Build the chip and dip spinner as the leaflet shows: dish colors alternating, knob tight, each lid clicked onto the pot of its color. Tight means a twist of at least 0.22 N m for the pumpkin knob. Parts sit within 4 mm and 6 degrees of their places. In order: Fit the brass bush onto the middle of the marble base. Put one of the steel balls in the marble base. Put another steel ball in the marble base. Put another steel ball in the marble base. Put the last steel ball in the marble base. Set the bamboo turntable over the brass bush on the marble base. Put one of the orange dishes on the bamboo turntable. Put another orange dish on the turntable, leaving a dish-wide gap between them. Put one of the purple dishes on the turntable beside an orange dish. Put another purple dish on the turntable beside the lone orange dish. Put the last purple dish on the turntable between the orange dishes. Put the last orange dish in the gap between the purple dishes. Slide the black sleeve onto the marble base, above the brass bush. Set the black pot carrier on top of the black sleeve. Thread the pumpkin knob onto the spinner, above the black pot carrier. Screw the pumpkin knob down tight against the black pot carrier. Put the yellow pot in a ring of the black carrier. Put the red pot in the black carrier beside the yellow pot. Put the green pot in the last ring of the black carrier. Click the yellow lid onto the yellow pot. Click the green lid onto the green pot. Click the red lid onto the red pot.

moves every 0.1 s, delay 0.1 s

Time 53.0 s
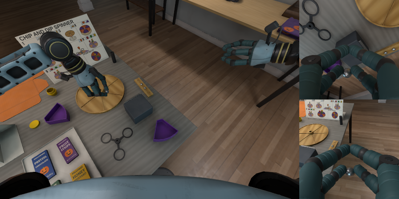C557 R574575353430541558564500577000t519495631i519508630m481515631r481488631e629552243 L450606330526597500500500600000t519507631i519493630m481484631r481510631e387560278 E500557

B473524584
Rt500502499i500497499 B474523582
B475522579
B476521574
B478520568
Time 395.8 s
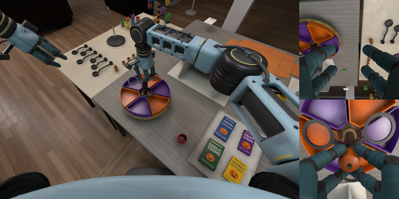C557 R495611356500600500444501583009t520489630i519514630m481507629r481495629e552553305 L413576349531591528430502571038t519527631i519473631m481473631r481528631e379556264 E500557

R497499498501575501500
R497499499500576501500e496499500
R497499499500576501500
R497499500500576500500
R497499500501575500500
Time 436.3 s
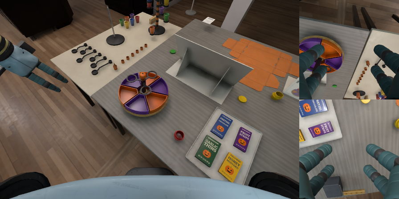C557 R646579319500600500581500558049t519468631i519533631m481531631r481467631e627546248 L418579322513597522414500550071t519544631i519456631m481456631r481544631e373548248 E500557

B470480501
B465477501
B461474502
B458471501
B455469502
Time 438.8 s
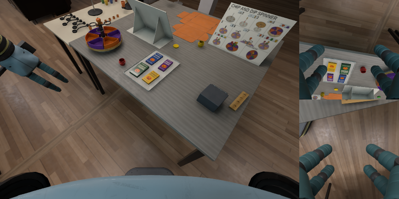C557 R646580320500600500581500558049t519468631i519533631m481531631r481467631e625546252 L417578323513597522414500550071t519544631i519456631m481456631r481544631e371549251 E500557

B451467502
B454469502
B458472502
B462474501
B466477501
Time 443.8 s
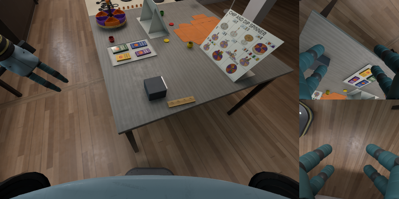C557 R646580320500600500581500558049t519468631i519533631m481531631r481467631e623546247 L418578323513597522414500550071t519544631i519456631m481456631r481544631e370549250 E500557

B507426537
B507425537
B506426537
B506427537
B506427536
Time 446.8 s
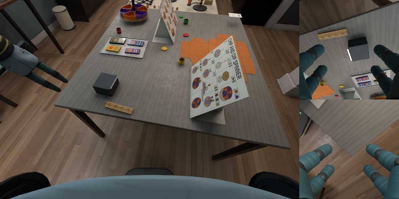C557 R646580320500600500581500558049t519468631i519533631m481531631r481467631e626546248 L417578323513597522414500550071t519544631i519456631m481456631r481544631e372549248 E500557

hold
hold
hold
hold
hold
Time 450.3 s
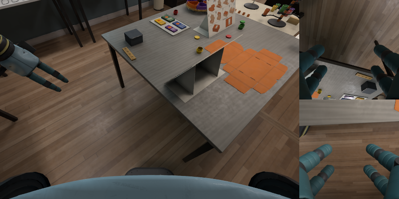C557 R646579320500600500581500558049t519468631i519533631m481531631r481467631e624546249 L418578323513597522414500550071t519544631i519456631m481456631r481544631e371549253 E500557

B461439548
B462441546
B464444544
B465446542
B467449540
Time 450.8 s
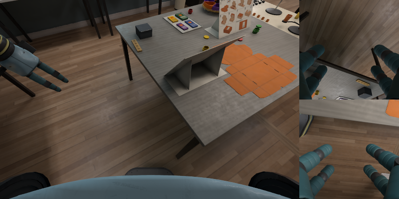C557 R646580320500600500581500558049t519468631i519533631m481531631r481467631e624546249 L417578323513597522414500550071t519544631i519456631m481456631r481544631e371549252 E500557

B468452537
B471455535
B473458532
B475462530
B477466527
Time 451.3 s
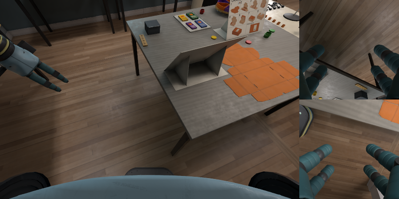C557 R646580320500600500581500558049t519468631i519533631m481531631r481467631e625546249 L417578323513597522414500550071t519544631i519456631m481456631r481544631e371549251 E500557

B480470524
B482474520
B485479517
B488483514
B491487511
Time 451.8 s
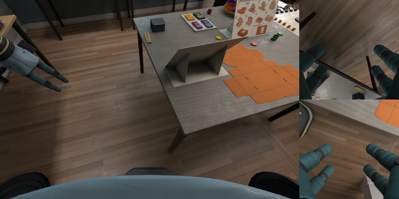C557 R646580320500600500581500558049t519468631i519533631m481531631r481467631e626546249 L417578323513597522414500550071t519544631i519456631m481456631r481544631e372549250 E500557

B493491507
B497495504
hold
hold
hold
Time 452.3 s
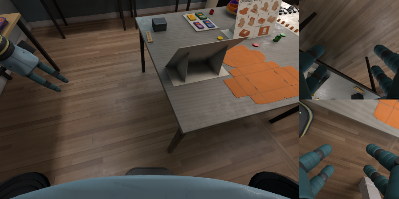C557 R646580320500600500581500558049t519468631i519533631m481531631r481467631e627546249 L417578323513597522414500550071t519544631i519456631m481456631r481544631e373549248 E500557

hold
hold
hold
hold
hold
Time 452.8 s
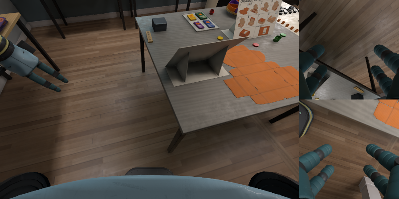C557 R646579320500600500581500558049t519468631i519533631m481531631r481467631e627546249 L417578323513597522414500550071t519544631i519456631m481456631r481544631e373549248 E500557

hold
B500498501
B500495502
B499491504
B499487506
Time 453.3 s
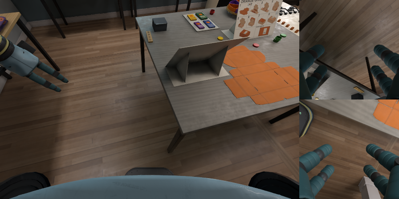C557 R646579320500600500581500558049t519468631i519533631m481531631r481467631e627546248 L418579323513597522414500550071t519544631i519456631m481456631r481544631e373549248 E500557

B498483507
B498480509
B498477510
B498473512
B498469513
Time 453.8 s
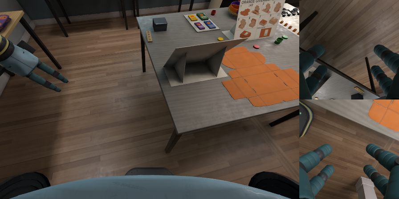C557 R646579320500600500581500558049t519468631i519533631m481531631r481467631e626546248 L418578323513597522414500550071t519544631i519456631m481456631r481544631e372549249 E500557

B498466515
B497463517
B497460518
B497457519
B497454520
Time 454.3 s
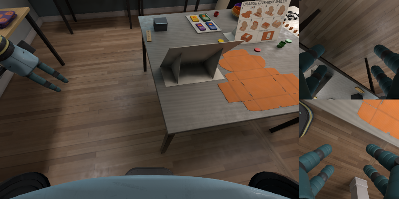C557 R646579320500600500581500558049t519468631i519533631m481531631r481467631e625546248 L418578323513597522414500550071t519544631i519456631m481456631r481544631e371549249 E500557

B496451522
B496448523
B496445524
B497443525
B496441527
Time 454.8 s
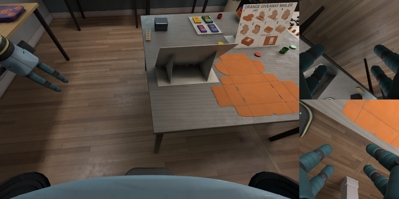C557 R646579320500600500581500558049t519468631i519533631m481531631r481467631e625546248 L418578323513597522414500550071t519544631i519456631m481456631r481544631e371549249 E500557

B496438528
B496436528
B496434529
B496433530
B496431531
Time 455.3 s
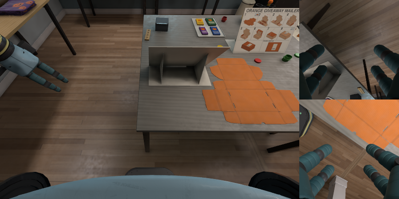C557 R646579320500600500581500558049t519468631i519533631m481531631r481467631e624546248 L418578323513597522414500550071t519544631i519456631m481456631r481544631e370549250 E500557

B496430531
B495429531
B495428532
B496426533
B496425533
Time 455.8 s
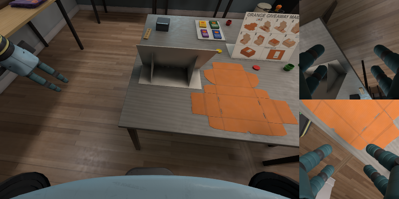C557 R646579320500600500581500558049t519468631i519533631m481531631r481467631e624546248 L418578323513597522414500550071t519544631i519456631m481456631r481544631e370549250 E500557

B496425533
B495426533
B495425533
B495425533
B496425533
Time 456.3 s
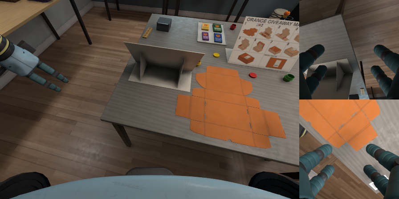C557 R646579320500600500581500558049t519468631i519533631m481531631r481467631e623546248 L418578323513597522414500550071t519544631i519456631m481456631r481544631e370549250 E500557

B496426533
B496426533
B496427533
B496428532
B495429531
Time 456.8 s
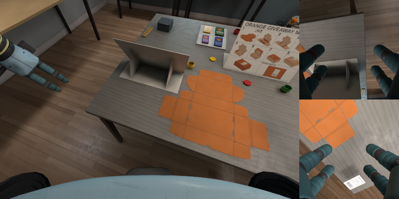C557 R646580320500600500581500558049t519468631i519533631m481531631r481467631e623546248 L417578323513597522414500550071t519544631i519456631m481456631r481544631e370549250 E500557

B495430531
B496432530
B496434529
B496435529
B496437528
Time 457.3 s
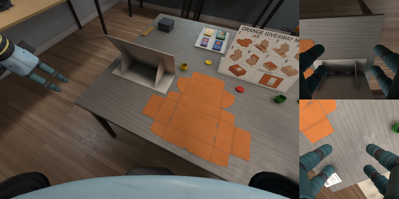C557 R646580320500600500581500558049t519468631i519533631m481531631r481467631e624546248 L417578323513597522414500550071t519544631i519456631m481456631r481544631e370549250 E500557

B496439527
B496442526
B496444525
B496447523
B497449522
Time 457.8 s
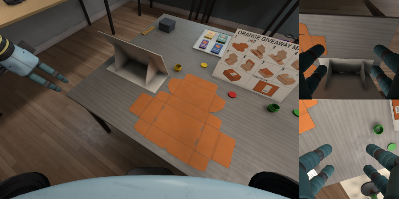C557 R646580320500600500581500558049t519468631i519533631m481531631r481467631e624546248 L417578323513597522414500550071t519544631i519456631m481456631r481544631e370549249 E500557

B497452522
B497455520
B497458519
B497461517
B497465516
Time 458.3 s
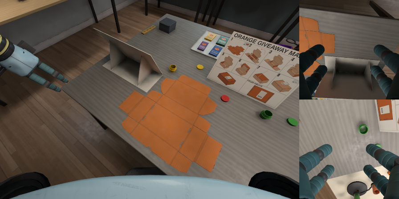C557 R646580320500600500581500558049t519468631i519533631m481531631r481467631e625546248 L417578323513597522414500550071t519544631i519456631m481456631r481544631e371549249 E500557

B497468514
B498471513
B498474511
B499478510
B499482508
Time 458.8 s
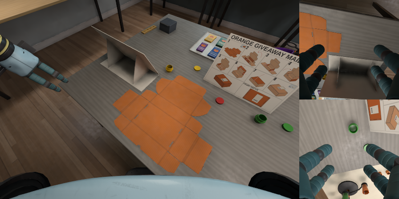C557 R646580320500600500581500558049t519468631i519533631m481531631r481467631e625546248 L417578323513597522414500550071t519544631i519456631m481456631r481544631e372549248 E500557

B499486507
B499489505
B499492503
hold
hold
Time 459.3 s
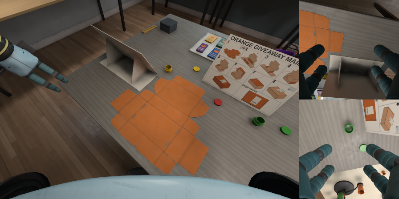C557 R646579319500600500581500558049t519468631i519533631m481531631r481467631e628546247 L418579322513597522414500550071t519544631i519456631m481456631r481544631e374548247 E500557

hold
hold
hold
hold
R485501499
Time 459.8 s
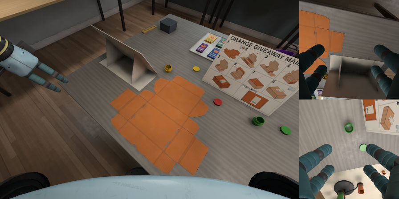C557 R646579319500600500581500558049t519468631i519533631m481531631r481467631e628546247 L418578322513597522414500550071t519544631i519456631m481456631r481544631e374548247 E500557

R466500499
R444500499
R429500499
R419501500
R417503500
